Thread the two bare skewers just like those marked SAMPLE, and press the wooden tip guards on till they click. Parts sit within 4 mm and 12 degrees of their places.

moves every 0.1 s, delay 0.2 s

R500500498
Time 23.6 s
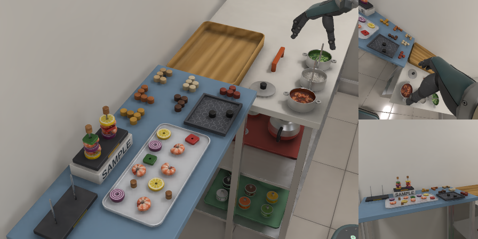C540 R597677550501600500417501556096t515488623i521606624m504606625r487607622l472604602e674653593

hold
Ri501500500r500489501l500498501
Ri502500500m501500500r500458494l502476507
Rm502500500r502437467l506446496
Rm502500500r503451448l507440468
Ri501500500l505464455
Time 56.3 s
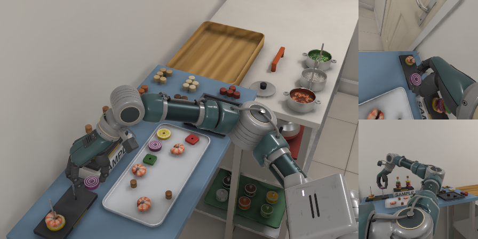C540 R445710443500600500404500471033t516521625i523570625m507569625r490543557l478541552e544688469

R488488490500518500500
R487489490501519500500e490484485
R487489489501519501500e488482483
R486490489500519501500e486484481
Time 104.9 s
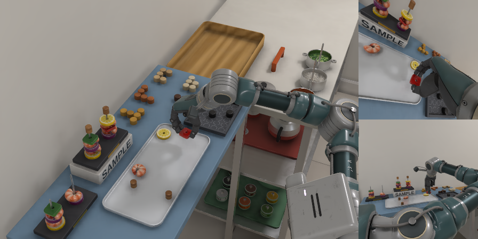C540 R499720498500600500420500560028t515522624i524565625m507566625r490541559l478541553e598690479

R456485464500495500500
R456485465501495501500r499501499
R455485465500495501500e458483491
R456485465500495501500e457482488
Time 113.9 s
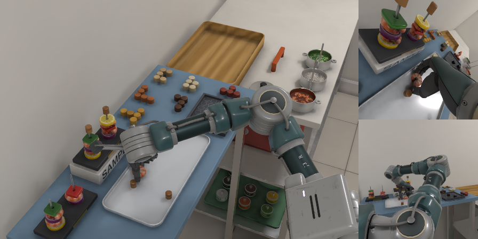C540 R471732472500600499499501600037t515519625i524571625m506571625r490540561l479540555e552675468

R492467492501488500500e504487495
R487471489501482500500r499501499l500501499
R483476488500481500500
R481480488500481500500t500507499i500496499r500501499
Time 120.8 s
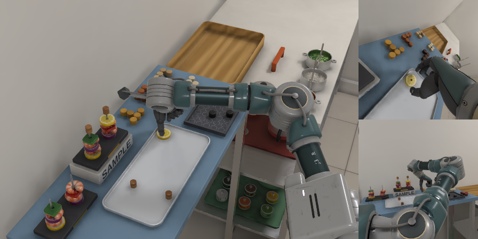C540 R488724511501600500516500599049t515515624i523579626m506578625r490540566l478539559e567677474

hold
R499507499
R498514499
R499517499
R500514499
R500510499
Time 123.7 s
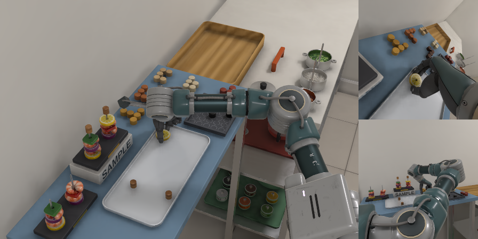C540 R487732511500600500516500599037t515519624i524571625m506571625r490540559l479540553e567681475

R486467476501486500500i500496499r499501499e499485493
R481472468501482500500
R479479466500481500500
R479483466500481500500
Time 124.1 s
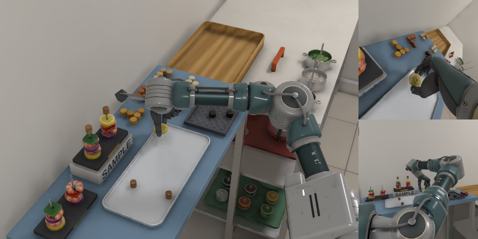C540 R483720505500600500504500600036t515519624i524570626m506571625r490541558l479541553e566675473

R480485467500481500500
R481485469500481500500
R481485469500481500500e494493495
R482486470500481500500e494493495
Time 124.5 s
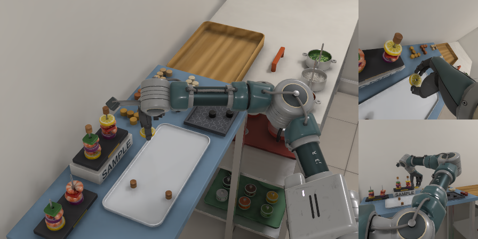C540 R476714494500600500480500598036t515519624i524570626m506571625r490541558l478541553e565673471

R482486470500481500500e494494495
R482486471500481500500
R482486471500482500500
R481486471500482501500
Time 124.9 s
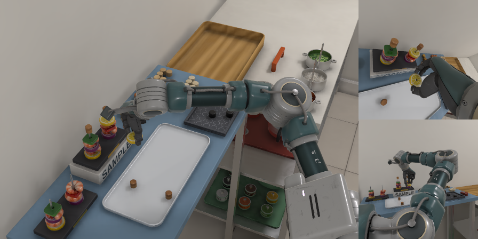C540 R468709482501600500455500589036t515519624i524570626m506571625r490541558l478541553e562670469

R479487470500481501500
R477488470500481500500
R475490470500481500500e482498491
R472492471500481500500
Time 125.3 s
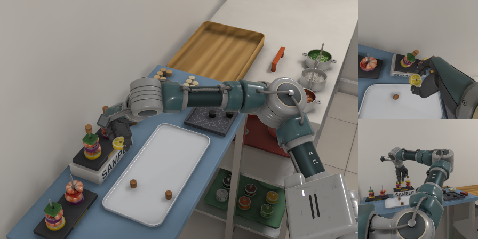C540 R460703470500600500433500574036t515519624i524570626m506571625r490541558l478541553e558669467

R469493471500482500500
R465495471500483500500
R464497473500485501500
R470498479500490501500
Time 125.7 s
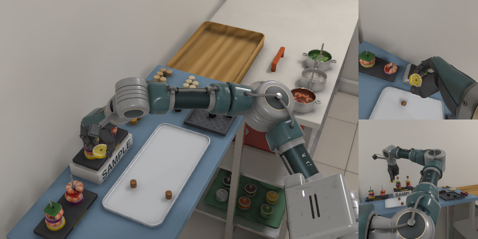C540 R448700459501600500416501554036t515519624i524570626m506571625r490541558l478541553e549669463

R479499485e481500486
R490499492
hold
Rt501508499r500501499
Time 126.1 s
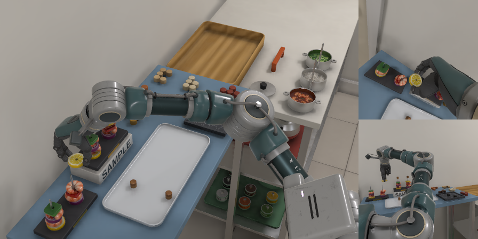C540 R436699450500600500409501541036t515519624i524570626m506571625r490541558l478541553e538670457

hold
hold
hold
R496505493
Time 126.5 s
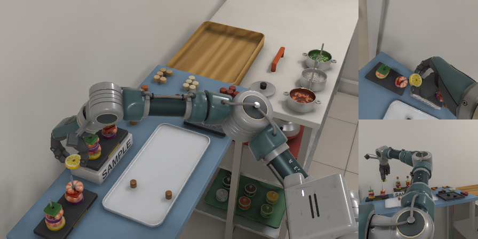C540 R435699450500600500409500541036t515519624i524570626m506571625r490542557l478541552e538670456

R493511488
R493515489
R497514494
R500512498
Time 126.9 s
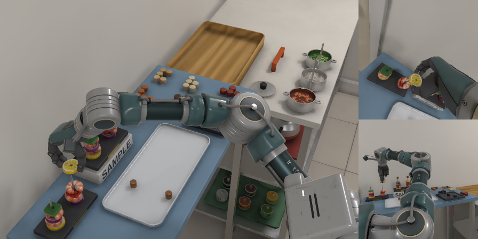C540 R433702447500600500409500541036t515519624i524570626m506571625r490542557l478541552e536670455

R501512499
R500516499
R500521499
R500522499
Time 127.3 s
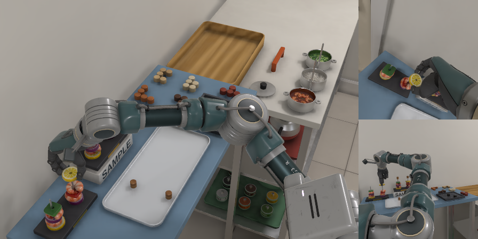C540 R433708447500600500409500541036t515519624i524570626m506571625r490542557l478541552e536673456

R501518499
R501511498e500503501
hold
hold
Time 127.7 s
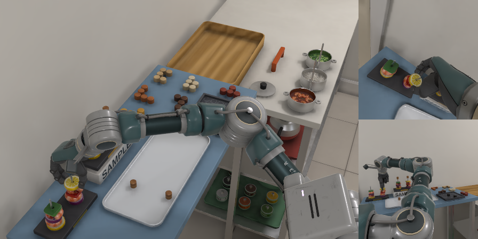C540 R433716447500600500409500541036t515519624i524570626m506571625r490542557l478541552e536676458

hold
hold
R500500499t501504500i499498500m500498500
Rt500499500i500499500m500499500
Ri500501500m500501500
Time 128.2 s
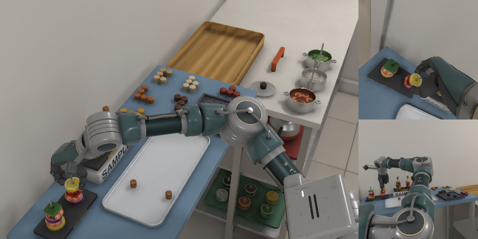C540 R433716447500600500409500541037t515519625i524571626m506571625r490542557l478541552e536676458

R500497498t500499500i500502500m500502500
R501487498t500499500i500503500m500503500
R503475499t500498500m500503500
R515470504500502500500i500503500r500500501l500500501
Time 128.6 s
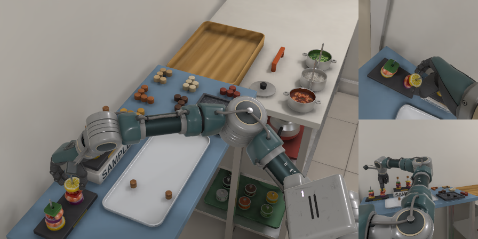C540 R433715447500600500409500541041t515517625i524573626m506573625r490542557l478541552e536675458

R529474509500504500500t500501500r500499504l501498503
R542491515500506500500m500501500e536492520
R548509517500506500500l501498503e542498525
R550522518500507500500r500500502l500500502
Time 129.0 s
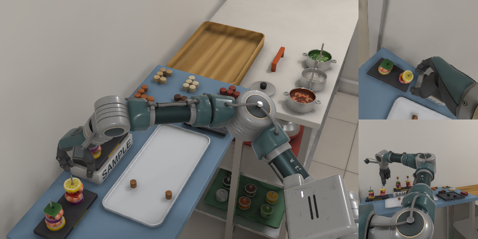C540 R443706450500600500411500546044t515517625i524576626m506575625r490541561l479539555e545671462

R548526517500507500500r500500502l500500502
R545527515500506499500r500500502l500500502
R540528513500505499500r500500502
R527525508r500500502l500500502
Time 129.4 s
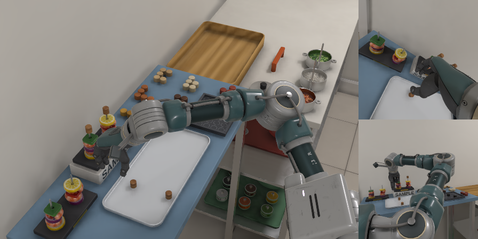C540 R462716458499600500416499554043t515517625i524576626m506576625r490541563l479539558e563675472

R513521504r500500502e512508506
R503513500
Rr500499501
R501500499500501500500
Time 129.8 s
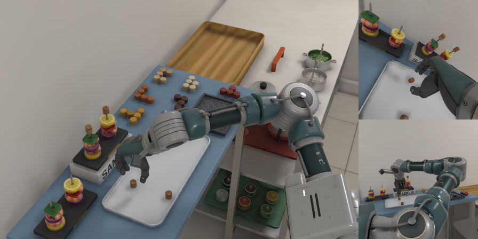C540 R470724461500600500417500556043t515517625i524576626m506576625r490541565l478539559e569678475

R501499499
hold
hold
R499504499t500503500i500496500m500497500
R499508500t500506500i500494500m500495500
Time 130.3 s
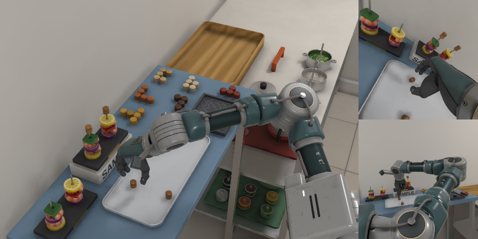C540 R470724461500600500418500557043t515517625i524576626m506576625r490540566l478539560e570678475

R499511499i500494500m500495500
R500510499t500505500i500495500m500495500
R500509499t500501500i500498500m500499500
R500508499t500508498i499495499m500496499r500500499l501500499
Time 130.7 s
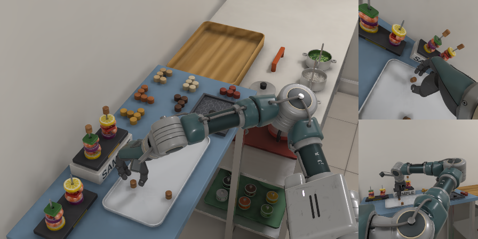C540 R469728461500600500418500557032t515523625i524570626m506571625r490540566l478539560e569679475

R500505498t500502500i500499500m500498500r500501500l501500500
Rt500506499i500497499m500497499
Rt500499500i500501500m500500501r500500501
R501499499
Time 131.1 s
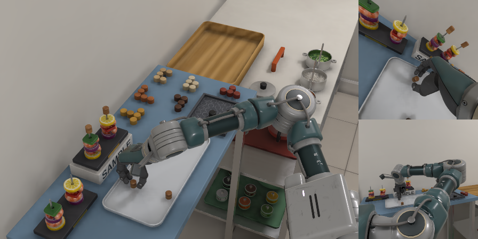C540 R469731461500600500418500557022t516529624i523565625m506567625r490541566l479539560e569681476

hold
Rt500503500i500496500m500494499
R500500499m500494499
Rt500503501i500495500m500494500
Rt499503501i500496500m500496500
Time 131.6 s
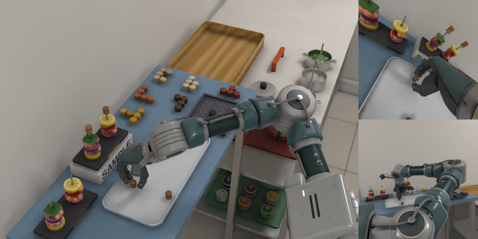C540 R469731461500600500418500557023t515528624i523566625m506566626r490540566l479539560e569681476

Rt499503500m500498500
Rt500503499m500498499
Rt501510497i500495499m500494498r500500498l500501498
Rt502516495i499492497m500492497r500500497l500500497
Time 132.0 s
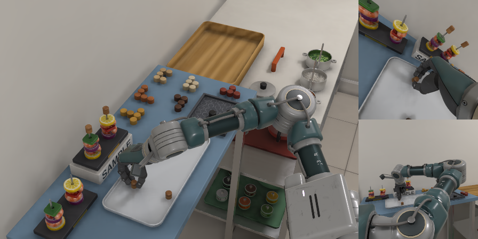C540 R469731461500600500418500557013t515532625i523560625m506560625r490540566l479539560e569681476

Ri499492497m500492497r500500497l501500497
Rt501513496r500500497l501500497
Rt501511497i498493498m499495498r500500497
R500497498t501508498i499495499m499496499r500500497l500500498
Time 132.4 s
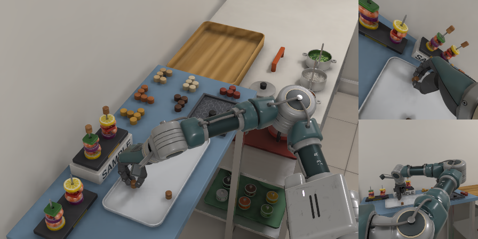C540 R469731461500600500418500557008t515535624i524559625m506557625r490540564l479539557e569681476

R500487498t500507498i499496499m500497499r500500497l500500498
R498475497t500505499i499497499m500498499l500501498
R488467489500498500500t500503499m500499499r500501498e488484491
R475465480500496500500t500502499i499498499r499502499l500501500e475481485
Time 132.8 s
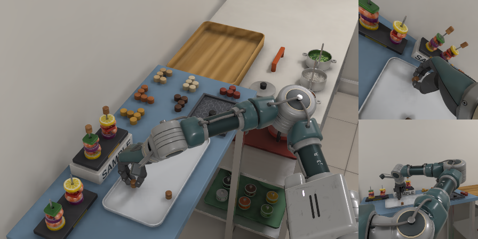C540 R469729461500600500418500557009t515534624i524559625m506557625r490540560l479539554e569680476

R464468472500495500500t500502499m501500500r499501501l500500501e464482481
R459474469501495500500r500500502l500500502e459487478
R458477468501495500500t501506499i500497499m500498500e458489476
R458478467500495500500t501509498i499495499m500496499r500501499l500500499e458491473
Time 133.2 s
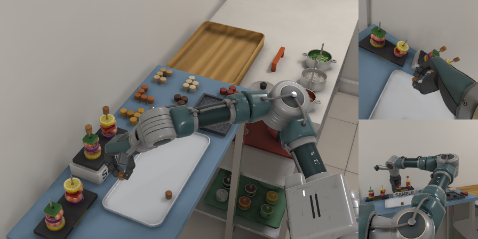C540 R460716454500600500415500553011t515533624i524559625m506558625r490541559l479540553e560674470

R458477467500495500500r500501498l500501498e459492470
R458478467500494501500t501507498i499496499m500497498r500501497e460495468
R460479468500495501500t501505499i499497499m500498499e462497466
R463480471500496501500t501503499m500499499r499500500e464498465
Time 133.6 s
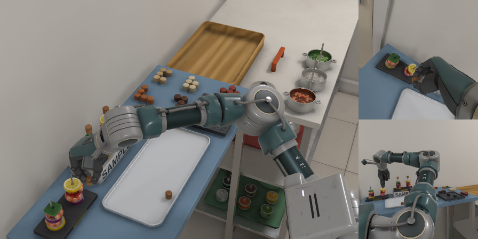C540 R443707442501600500412501547010t515534624i524559626m507558625r490542559l478541553e543669459

R471484477t501502499i500498499r500500502l501499501
R481489484t500502500m499500500r500499503l501499502
R491495492r500499503l501499503
Rt501507498i499497499m500498499l500500501
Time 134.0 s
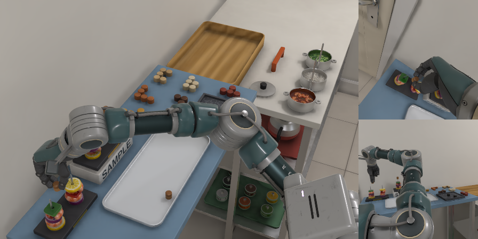C540 R428699430500600500409501541011t515533624i523559625m507558625r490542558l478541553e529668446

Rt501506498r500500499
Rt501504499
R501499499i500496499m500498500
Rr500500501
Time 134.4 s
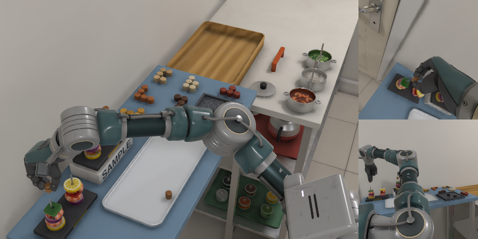C540 R425698429500600500409500541010t515533624i524559625m506558625r490541561l478540555e526668443

Rt501505499r500500501
hold
Rt501504499i499498499
R500504498t500503499m500499499r500500501l501500501
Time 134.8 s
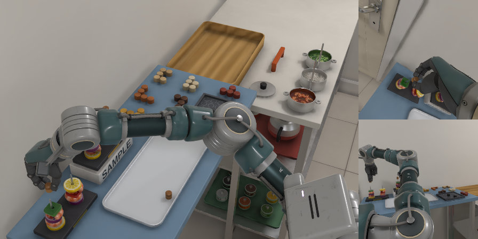C540 R425698429500600500409500541010t515533624i524558625m506557625r490541560l478540555e526668443

R498512496t500502500i499498500
R497517495i500499500r500500502l501499502
R498516496i500498499
R500512498i500498499
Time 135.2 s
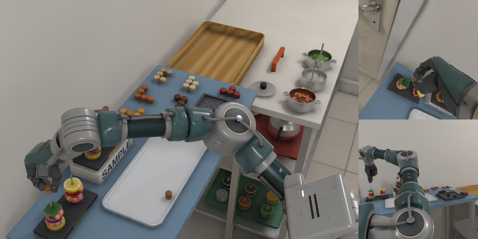C540 R425701428500600500409500542011t515532625i524559625m506557625r490541561l479540556e526669443

R501510499m500500501r500500501l500500501
R501507499i499499500
hold
Rt501502499m500499499r500500501
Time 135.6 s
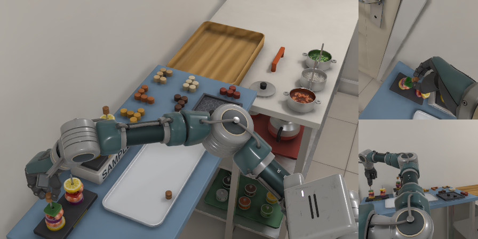C540 R424706428500600500409500541011t515532625i524559625m506558626r490541563l479539557e526671445

Rl500500501
hold
Rt500501500i500499500
R500501498
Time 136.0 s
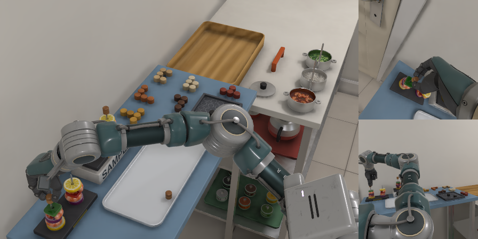C540 R424706428500600500409500542011t515532625i523559625m506558625r490541564l479539558e526671445

Rt500499500i500501500m500501500l500500499
Rt500499500i500502500m500502500
R501498499t500498500i500502500m500503500
R501494499t500497500i500503500m500503500
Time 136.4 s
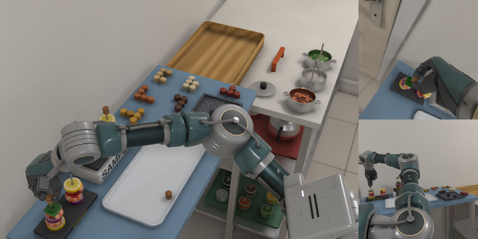C540 R424707428500600500409500542012t515531625i524560626m506558625r490541564l478539558e526671445

R501490499t500497500i500504500m500506500l500500501
R501489498t500499500r500500501
R500490499m500503500
R500494499r500499501l501500501
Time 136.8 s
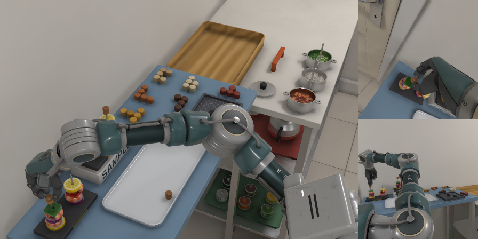C540 R425704428500600500409500541021t515528625i524564626m506563625r490541564l478539558e526670444

hold
hold
Rr500500501
hold
hold
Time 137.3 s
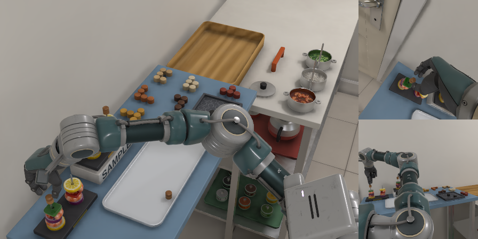C540 R424703428500600500409500542022t515528625i524565626m506565625r490540566l479539559e525670444

R499499499t500507500i500494500m500495500
R498498500
Rt500507500i500494500m500495500e498498496
Rt500506500i500494500m500495500
R501500498t500506500i500494500m500495500
Rt500506499i500493499m500495500
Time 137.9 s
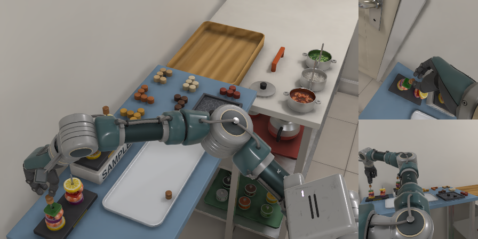C540 R424702428500600500409500542008t515536625i524559626m506560625r490540566l479539559e525669443

Rt500505499m500495500
R500501499t500502500i500498500m500497500
Rt500505498i499497499m500498499r500500499
R500502498t501512496i498494498m499496497r500500497l500500498
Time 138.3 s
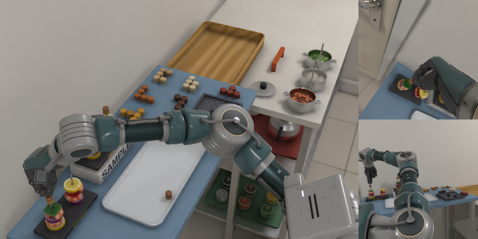C540 R424702428500600500409500541000t515542624i524552625m506553626r490540566l479539559e525669443

R501502498t502518493i498491496m499493496
R501504498t501509497i499495498m500497498r500500497l501500497
R501505499t501502499i499498499m501500500r500500497
R500507499r500500497l500500498
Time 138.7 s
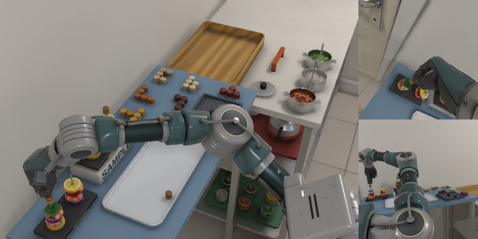C540 R424703428500600500409500542000t515545624i524551625m506552624r490540564l479539557e525670443

R500509499t501505498i499497499m500498499r500501498l500501498
R500512499t501512496i498493498m499495498
R500515500t501514495i498493497m499494497r499501498l500501498
R499518500t502514495i498492497
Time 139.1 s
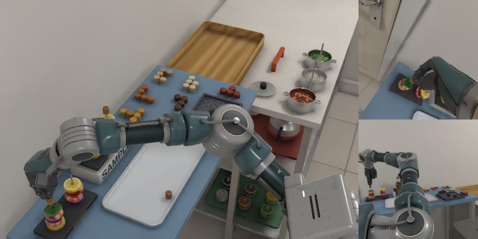C540 R424704428499600500409499542000t515544624i524552625m507553625r491540561l479540555e525670444

R499519500t502515494m499493497r500501498l500501498
R498518500t502516494i498492497r500501498
R498512500r500501498l500501498
R498505501
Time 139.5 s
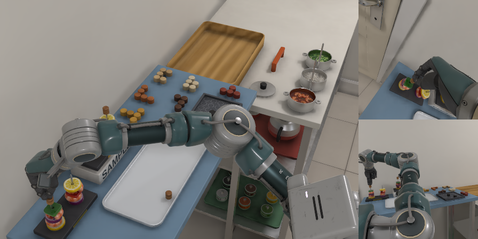C540 R424705427498600500409498541000t515545624i524550625m506553624r490541559l478541553e525671444

R498499501
R499494500r500501499
R500494500
Rm500494497
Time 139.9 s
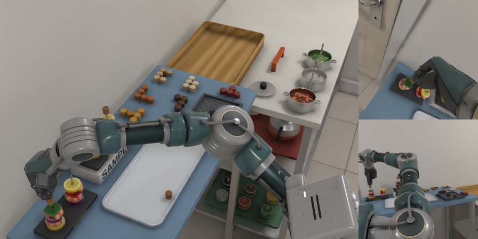C540 R424704428500600499409500541000t515546624i524550625m505551624r490542557l478542551e525671444

hold
hold
hold
R502499498t502512495i497494498m500496498l500500501
